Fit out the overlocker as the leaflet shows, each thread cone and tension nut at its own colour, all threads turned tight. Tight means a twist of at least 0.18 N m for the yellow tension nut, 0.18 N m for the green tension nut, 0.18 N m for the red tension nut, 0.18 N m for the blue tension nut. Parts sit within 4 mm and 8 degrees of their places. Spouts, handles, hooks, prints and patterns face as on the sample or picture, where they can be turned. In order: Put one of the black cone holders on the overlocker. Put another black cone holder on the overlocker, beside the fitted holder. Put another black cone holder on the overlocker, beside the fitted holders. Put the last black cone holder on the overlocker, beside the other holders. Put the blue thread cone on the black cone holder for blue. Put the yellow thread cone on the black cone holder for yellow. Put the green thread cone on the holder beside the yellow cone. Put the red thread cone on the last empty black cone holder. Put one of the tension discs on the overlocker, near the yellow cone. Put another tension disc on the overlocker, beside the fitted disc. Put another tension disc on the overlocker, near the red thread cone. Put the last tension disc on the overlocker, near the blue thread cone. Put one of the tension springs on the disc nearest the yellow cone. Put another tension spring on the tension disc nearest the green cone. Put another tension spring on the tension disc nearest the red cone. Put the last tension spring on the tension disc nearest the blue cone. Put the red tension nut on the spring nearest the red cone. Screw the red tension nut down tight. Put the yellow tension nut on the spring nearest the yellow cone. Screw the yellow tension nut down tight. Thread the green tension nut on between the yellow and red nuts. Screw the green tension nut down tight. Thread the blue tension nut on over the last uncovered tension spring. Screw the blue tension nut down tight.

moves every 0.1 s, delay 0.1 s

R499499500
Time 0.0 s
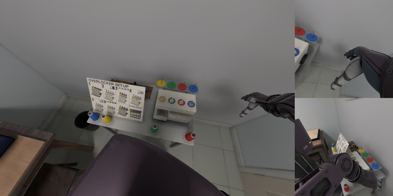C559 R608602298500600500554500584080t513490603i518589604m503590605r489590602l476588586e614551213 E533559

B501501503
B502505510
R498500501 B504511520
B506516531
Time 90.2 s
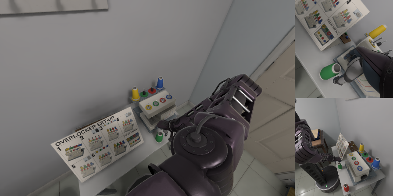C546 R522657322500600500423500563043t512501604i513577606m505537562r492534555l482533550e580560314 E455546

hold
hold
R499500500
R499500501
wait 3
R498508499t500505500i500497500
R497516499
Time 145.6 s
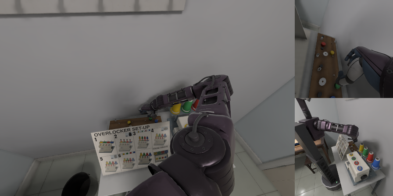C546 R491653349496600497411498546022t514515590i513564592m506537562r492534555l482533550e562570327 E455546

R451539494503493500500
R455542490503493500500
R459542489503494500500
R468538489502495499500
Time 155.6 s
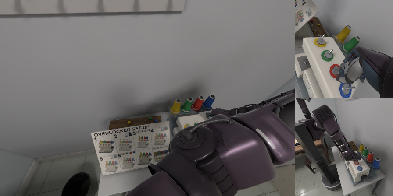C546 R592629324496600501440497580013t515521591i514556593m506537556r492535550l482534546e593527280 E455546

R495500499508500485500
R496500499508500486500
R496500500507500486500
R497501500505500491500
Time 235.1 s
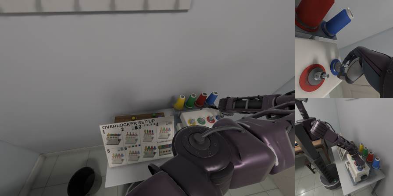C546 R618635335521596483570497571003t515526591i515548592m505537556r492535550l482534545e598543280 E455546

R498500500500499500500t500501500i500499500
Rt500499500i500501500
R498500500500498500500t500497500i499503500
Rt500495500i500505500
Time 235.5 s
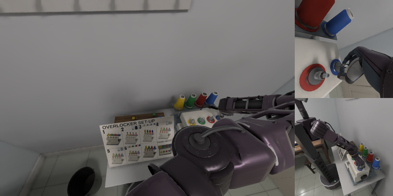C546 R618635335521596483570497572005t515525591i515549592m505537556r492535550l482534545e598543280 E455546

R499499500500498499500t500493501i499509499m500500502r500500502l500500501
R499492500500500499500t499498500i499507499m500501504l500500502
R499485500500503500500m500501505l500500503
R499480500m500500505r500500502
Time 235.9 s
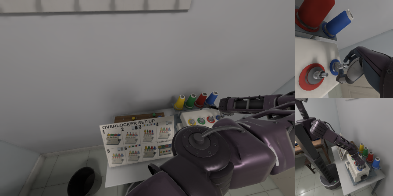C546 R618633335522596483570497572014t514520591i514557591m505537559r492534552l482534547e598541279 E455546

R498481499
R498487500r500500502l500500501
hold
Rr500500502
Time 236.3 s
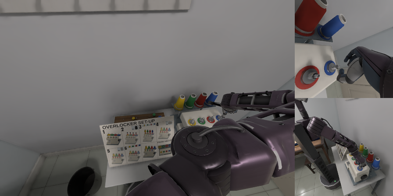C546 R618628335521596483571497571013t514521591i514558591m505537562r492534554l482534549e598538278 E455546

hold
Rr500499501l501499501
Rt501500501i500501502
Rt501495507i499507509l500499501
Rt500484513i498519513
Rt499474512i499525511
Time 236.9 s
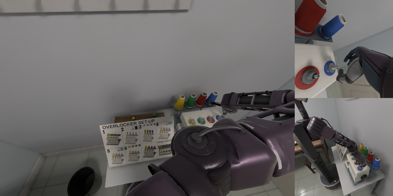C546 R618628335521596483571497571022t515516597i513566600m505537562r492533555l482533550e598538278 E455546

Rt500474506i500521504
Rt499483501i501513499
Rt499492499
hold
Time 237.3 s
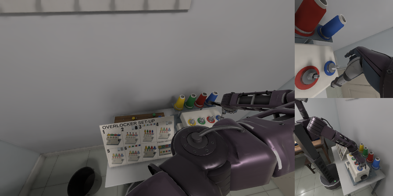C546 R618628335521596483571497571060t513490604i513588604m505537562r492533555l482533550e598538278 E455546

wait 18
R495488500t500509501i500485502
R490476502t500511501i500483502
R478465504501499501500t500515501
R466462506502498503500t500511500i500496500
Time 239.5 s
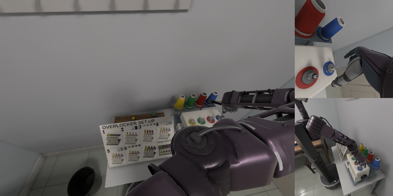C546 R616622336521596483571497571044t513499605i513575606m505537562r492533555l482533550e597533276 E455546

R453467507503495505500t499505500i499498500
R446476507503492506500i499500500
R442491505503488506500t500505500i500494500m500500499r500500499l501500499
R440503503502485507500t500502500i500499500m500499500r500500501l501500500
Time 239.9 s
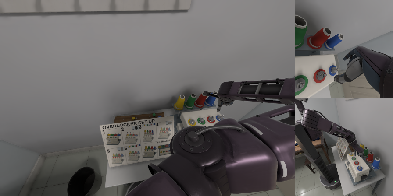C546 R599611338516598488565498576036t512506605i512572606m505537562r492533555l482533550e596529274 E455546

R441514501502482507500t500504500i500497500m500500499r500501500
R443521501502480507500t500499500i500502500m500500501r500500501l500500501
R444524501501479506500e503522517
R444525503501479506500
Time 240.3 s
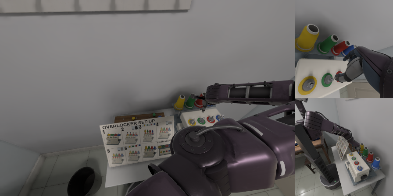C546 R577617339510599494546501589032t512509605i512570606m505537562r492534555l482533550e597534278 E455546

R443523505501480505500
R442521507501480505500
R442519510501481505500
R442518511501481505500
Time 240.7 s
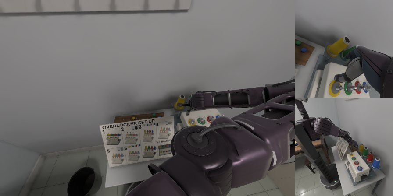C546 R556625341505600497520502598033t512508605i513571606m505537563r492533556l482533550e595543290 E455546

R442517512501481505500
R441516513501481505500
R442516514501482505500
R442517515501483505500
